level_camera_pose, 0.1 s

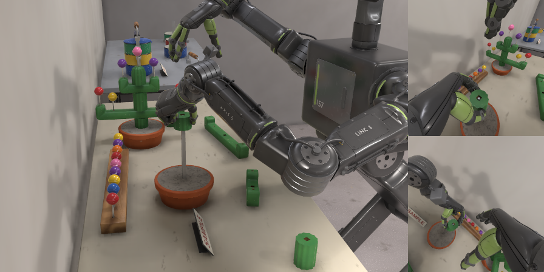R -17 255 1119, 0 100 0, -94 0 -33, 96, tips 15 -12 123, 21 106 124, 4 106 125, -13 107 122, -28 104 102. L -60 405 1054, 18 84 52, 94 1 -35, 42, tips 15 -15 124, 23 -72 126, 7 -72 125, -10 -42 58, -22 -40 54. Base. Camera 640, 0 40 92, 100 0 0
R496564530500600500406500467096t500500500i500500500m500500500r500500500l500500500 L485601514518584552594501465042t500500500i500500500m500500500r500500500l500500500 B500500500

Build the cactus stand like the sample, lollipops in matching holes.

L485611513518584552594501465026t501492499i500503500m500504499
